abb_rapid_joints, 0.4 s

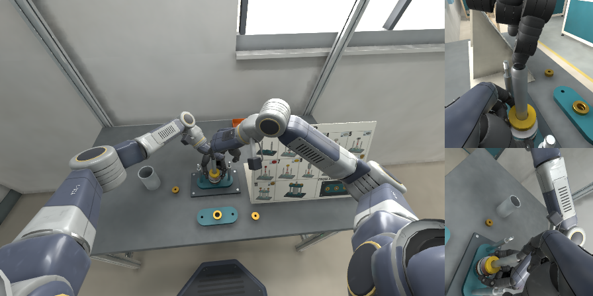R joints 39 63 -72 108 69 -76 -18, 446 -40 190, 17 -4 -98, 25 97 1, 37, tips 15 11 124, 15 83 125, 6 43 74, -10 40 66, -21 39 60. L joints 7 69 -88 38 123 -86 -60, 460 -7 59, -54 4 -84, 8 100 0, 26, tips 15 -18 124, 19 -74 126, 6 -44 69, -10 -40 61, -21 -40 55. Torso joints 589. Base. Head -5 50. Camera 110 -8 646, 64 -5 -77, -9 -100 0
T_ROB_R: MoveAbsJ [38.6,63.0,-71.6,107.9,69.2,-75.5,-18.4], vmax, fine, tool0;
T_ROB_R: g_MoveTo 37.3;
T_ROB_R: Set_thumb [15.1,10.7,124.4];
T_ROB_R: Set_index [14.7,82.6,125.4];
T_ROB_R: Set_middle [6.2,43.4,74.4];
T_ROB_R: Set_ring [-9.7,40.5,66.3];
T_ROB_R: Set_little [-21.3,39.1,59.6];
T_ROB_L: MoveAbsJ [7.4,69.0,-88.4,37.6,122.9,-85.7,-60.2], vmax, fine, tool0;
T_ROB_L: g_MoveTo 25.9;
T_ROB_L: Set_thumb [14.9,-18.1,124.3];
T_ROB_L: Set_index [18.6,-74.3,125.8];
T_ROB_L: Set_middle [6.2,-43.8,68.9];
T_ROB_L: Set_ring [-9.8,-39.7,61.2];
T_ROB_L: Set_little [-20.8,-39.8,55.4];
Set_torso [589.4];
Set_base [0.0,0.0,0.0];
Set_head [-4.9,49.9];

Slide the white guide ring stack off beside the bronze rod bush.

T_ROB_R: MoveAbsJ [38.3,62.8,-72.2,107.4,68.5,-75.5,-18.5], vmax, fine, tool0;
T_ROB_R: g_MoveTo 38.5;
T_ROB_R: Set_thumb [15.1,10.8,124.4];
T_ROB_R: Set_index [14.8,85.2,125.4];
T_ROB_R: Set_middle [6.2,43.4,74.7];
T_ROB_R: Set_ring [-9.7,40.6,66.3];
T_ROB_R: Set_little [-21.1,39.4,60.0];
T_ROB_L: MoveAbsJ [7.3,69.3,-88.2,37.5,123.0,-86.1,-59.9], vmax, fine, tool0;
T_ROB_L: g_MoveTo 10.9;
T_ROB_L: Set_thumb [18.0,-50.4,114.5];
T_ROB_L: Set_index [19.9,-42.2,114.5];
T_ROB_L: Set_middle [6.2,-43.9,64.9];
T_ROB_L: Set_ring [-9.8,-40.7,57.3];
T_ROB_L: Set_little [-20.9,-40.0,52.7];
Set_base [0.0,0.1,0.0];
